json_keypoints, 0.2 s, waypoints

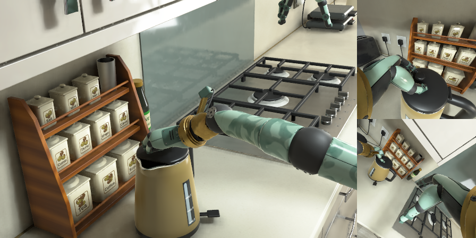R 418 -131 462, 0 0 -100, 100 0 0, 81, tips 13 -10 103, 18 89 104, 3 90 105. L 656 99 218, 51 -52 -69, -72 -70 0, 23, tips 13 -15 105, 13 -64 105, 5 -37 62. Camera 135 859 700, 48 -78 -41, -86 -51 -5
{"right": {"points": [418.3, -131.2, 582.2, 367.7, -131.3, 462.3, 468.3, -131.3, 462.1], "thumb": [12.6, -10.3, 103.3], "index": [17.8, 89.0, 104.3], "middle": [3.4, 89.6, 105.3]}, "left": {"points": [594.7, 161.8, 300.7, 640.0, 84.0, 218.5, 671.0, 114.0, 218.4], "thumb": [12.8, -14.5, 104.5], "index": [12.7, -63.8, 105.2], "middle": [5.1, -36.6, 62.3]}}

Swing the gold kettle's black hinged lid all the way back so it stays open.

{"right": {"points": [418.8, -130.4, 581.3, 368.3, -130.4, 461.3, 468.9, -130.5, 461.2]}, "left": {"points": [595.5, 162.0, 302.1, 644.0, 88.4, 219.1, 667.8, 111.1, 219.3], "thumb": [12.9, -22.3, 104.6], "index": [12.7, -56.9, 105.3], "middle": [5.0, -36.6, 61.7]}}
